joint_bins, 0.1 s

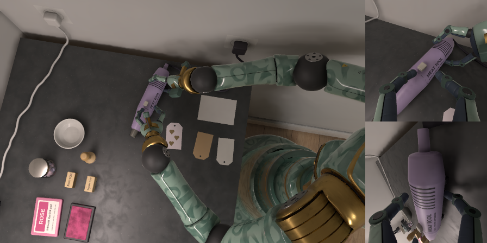R joints 61 -14 -78 46 -145 38 36, 491 209 34, 51 49 -70, -62 -36 -70, 46, tips 0 -29 97, 0 28 97. L joints 3 32 9 105 57 -55 62, 441 272 67, 75 -33 -57, -41 -91 0, 24, tips 0 18 96, 0 -17 97. Torso joints 346. Camera 223 310 954, 15 -10 -98, -58 -81 -1

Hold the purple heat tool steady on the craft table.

128 128 128 128 128 128 128 124 128 129 128 128 126 128 128 128 128 128 128 128 128 74 128 128 128 128 128 128 128
